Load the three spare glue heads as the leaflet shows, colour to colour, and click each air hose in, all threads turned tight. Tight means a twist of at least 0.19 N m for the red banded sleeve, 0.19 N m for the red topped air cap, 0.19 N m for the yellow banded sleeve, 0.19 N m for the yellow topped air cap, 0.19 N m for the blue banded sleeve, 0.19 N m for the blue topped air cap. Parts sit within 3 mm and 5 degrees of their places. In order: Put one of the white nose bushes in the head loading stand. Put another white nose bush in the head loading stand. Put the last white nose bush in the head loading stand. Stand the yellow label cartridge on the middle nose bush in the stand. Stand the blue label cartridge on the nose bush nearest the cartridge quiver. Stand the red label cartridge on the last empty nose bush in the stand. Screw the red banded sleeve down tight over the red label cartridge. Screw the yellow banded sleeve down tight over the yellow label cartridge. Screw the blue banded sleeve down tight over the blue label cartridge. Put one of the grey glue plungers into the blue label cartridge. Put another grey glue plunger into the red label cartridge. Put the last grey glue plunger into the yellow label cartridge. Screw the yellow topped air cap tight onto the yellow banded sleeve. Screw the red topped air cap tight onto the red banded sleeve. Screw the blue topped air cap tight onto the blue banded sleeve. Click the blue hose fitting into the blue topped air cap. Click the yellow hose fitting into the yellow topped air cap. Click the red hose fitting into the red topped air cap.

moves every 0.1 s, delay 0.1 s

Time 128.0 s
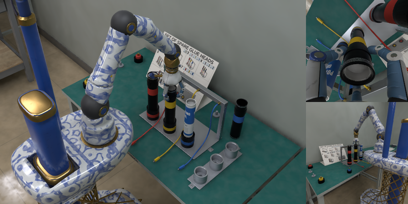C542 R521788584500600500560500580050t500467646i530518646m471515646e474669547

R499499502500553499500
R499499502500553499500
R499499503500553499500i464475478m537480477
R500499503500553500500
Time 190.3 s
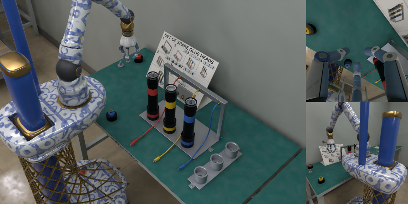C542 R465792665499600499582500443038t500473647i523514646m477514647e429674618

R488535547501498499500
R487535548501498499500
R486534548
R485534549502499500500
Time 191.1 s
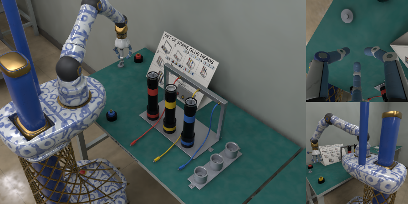C542 R451822705499600499585500447038t500473647i523514646m477514647e426707648

R488524536
R492517526502500500500
R496511517
R499505508
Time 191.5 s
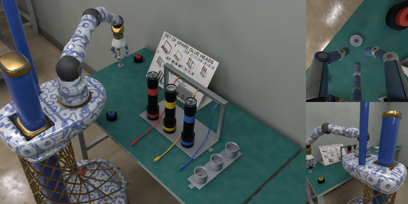C542 R445832720500600499585500448038t500473647i523514646m477514647e424727654

hold
hold
hold
hold
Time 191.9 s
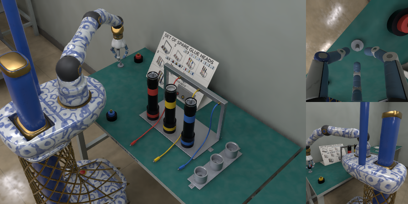C542 R444833722500600500585500448038t500473647i523514646m477514647e424730655

hold
R501499500
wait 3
R500504500t500505500i496497500m505497500
R500509500
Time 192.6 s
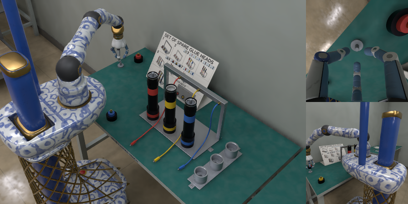C542 R445833722500600500585500448037t500473647i523514646m477514647e424729655

R500516501t500505500i496497500m505497500
R500520501t500505500i496497500m505497500
R501518500t500505500i496498500m505497500
R501512500t500505500i496498500m505497500
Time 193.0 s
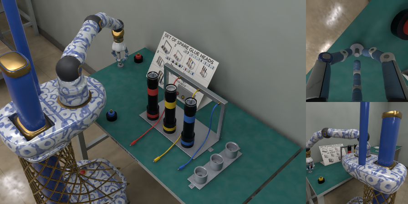C542 R445840723500600500585500448024t500480647i518510647m483510647e424735655

R500506500t500505500i496498500m505497500
Rt500505500i496497500m505497500
Rt500505500i496497500m505497500
Rt500505500i496497500m505497499
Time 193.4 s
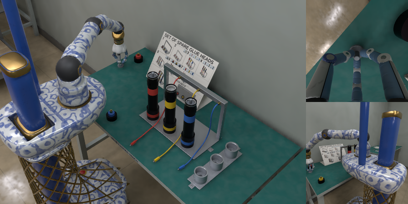C542 R445843723500600500585500448013t500486647i514508647m488507647e425738655

Rt500499500i495498500m501499499
Rt500502499i497499499m504497498
Rt500507496i493496495m510494494
R501496498t500510495i491495494m513493493
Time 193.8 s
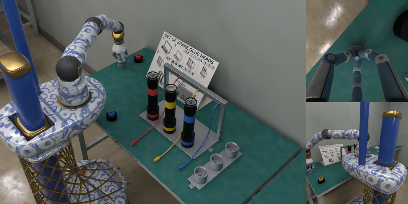C542 R445843723500600500585500448010t500487647i511506647m489506648e425738655

R502490495
R506480489t500508496m510493494
R510473480500499500500
R516468470i490495495m510492494
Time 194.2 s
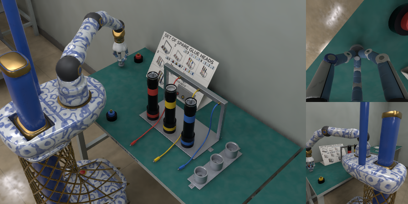C542 R447837719500600501585501448008t500488646i511506646m491507647e425731655

R520465462499498500500t500510496i488495494m512491493
R523464457t500511495i487494493m513490492
R525464454499498500500i486494492
R526465453m513490491
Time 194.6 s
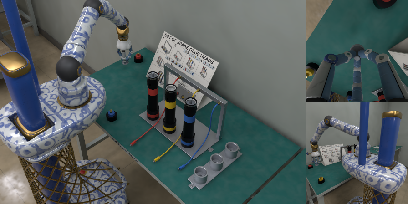C542 R456822703500600501587500450008t500488646i511506646m491506647e428709648

R526466453499498501500
R527465453498498501500
R527465454498498500500
R527466455499498500500
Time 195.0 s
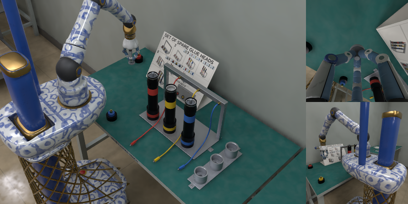C542 R466809686500600501588501452007t500488646i511506646m491506647e434691635

R527465455
R527465456499498501500
R528464456
R529464456499498500500
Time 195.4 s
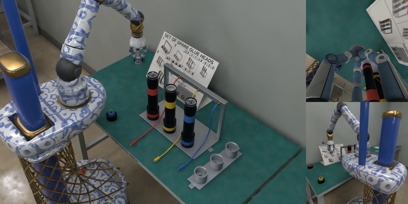C542 R479793665500600501589501455007t500488646i511506646m491506647e437678621

R529464456
R528465456498499500500
R529466456498498500500
R530468455t500511494m513489491
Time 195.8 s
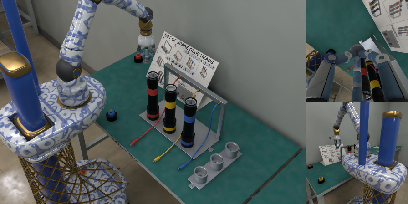C542 R492778647500600501590500457007t500488646i511506646m491506647e437670607

R530469453500499501500
R528473451500499501500
R527478449499499500500
R526484447499499500500
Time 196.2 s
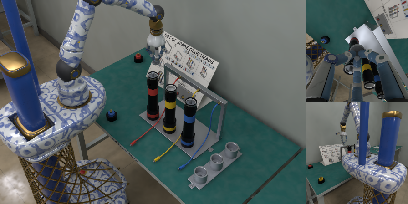C542 R505765627500600501591501459007t500488646i511506646m491506647e438667597

R525490445499499500500t500509495i488495494m510490493
R523497443t500508496i490496495m509491494
R520502443m508491494
R517504448
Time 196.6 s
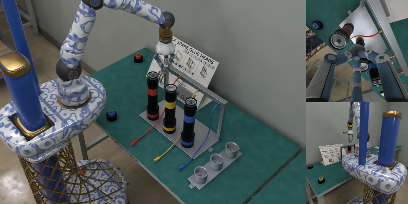C542 R516762603500600500592500460008t500488646i511506646m490506647e442666590

R514505456i491496495
R510506468
R505505480500499500500
R502502491
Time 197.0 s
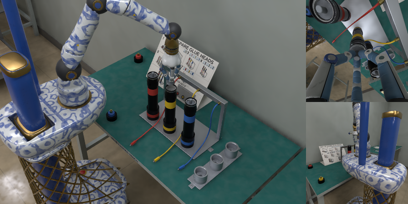C542 R521765586500600500592500460008t500488646i511506646m490506647e447668586

hold
hold
hold
hold
hold
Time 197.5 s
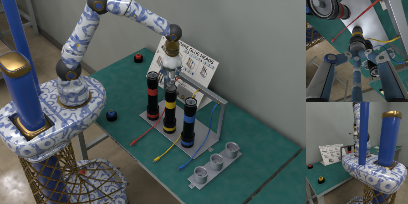C542 R522765585500600500592500461008t500488646i511506646m490506647e448668585

R501501499
R501502497
R500504498
R500505499
R500506500
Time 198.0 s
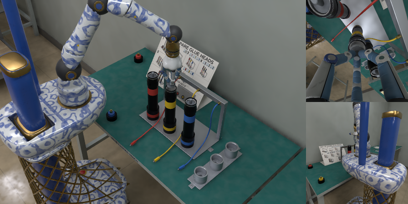C542 R522766584500600500592500461008t500488646i511506646m490506647e448668585

R500506500
R500505500
R500505500
R500505500
